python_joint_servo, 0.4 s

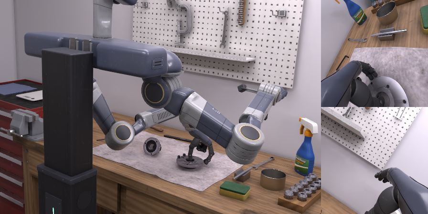R joints 80 69 -74 94 79 -32 -4, 600 -361 280, 58 21 -79, 79 10 60, 96, tips 15 -12 123, 21 106 124, 4 106 125, -13 107 122, -28 104 102. L joints -70 45 52 73 -23 -77 -26, 461 -138 33, -12 12 -99, -70 69 17, 51, tips 15 -14 125, 24 -81 125, 7 -80 125, -10 -40 66, -21 -39 60. Torso joints 678. Base. Camera -932 -956 677, 78 57 -26, 60 -80 4
right.servo_j([1.390, 1.198, -1.293, 1.635, 1.385, -0.559, -0.067])
right.gripper.move(0.096)
right.move_thumb(0.015, -0.012, 0.123)
right.move_index(0.021, 0.106, 0.124)
right.move_middle(0.004, 0.106, 0.125)
right.move_ring(-0.013, 0.107, 0.122)
right.move_little(-0.028, 0.104, 0.102)
left.servo_j([-1.215, 0.793, 0.915, 1.271, -0.408, -1.351, -0.452])
left.gripper.move(0.051)
left.move_thumb(0.015, -0.014, 0.125)
left.move_index(0.024, -0.081, 0.125)
left.move_middle(0.007, -0.080, 0.125)
left.move_ring(-0.010, -0.040, 0.066)
left.move_little(-0.021, -0.039, 0.060)
torso.move(0.678)
base.move(0.000, 0.000, 0.000)

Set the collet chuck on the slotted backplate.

right.servo_j([1.390, 1.200, -1.291, 1.636, 1.385, -0.560, -0.066])
left.servo_j([-1.214, 0.871, 0.892, 1.333, -0.459, -1.468, -0.465])
left.gripper.move(0.050)
left.move_thumb(0.015, -0.015, 0.125)
left.move_index(0.024, -0.080, 0.125)
left.move_middle(0.006, -0.080, 0.125)
